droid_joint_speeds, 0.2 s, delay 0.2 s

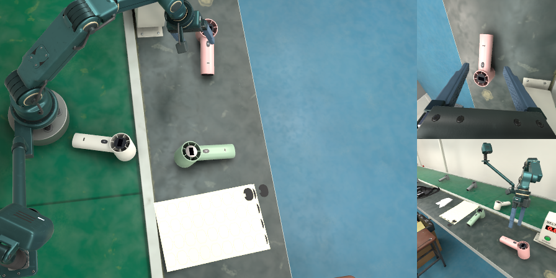R joints -26 40 66 -8 52 -49, 428 139 123, 38 7 -92, -91 20 -36, 69. Camera 193 -513 1260, 18 31 -93, 98 -15 14

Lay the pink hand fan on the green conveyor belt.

[0.01, 0.08, -0.12, 0.05, 0.03, -0.02, 0.14]
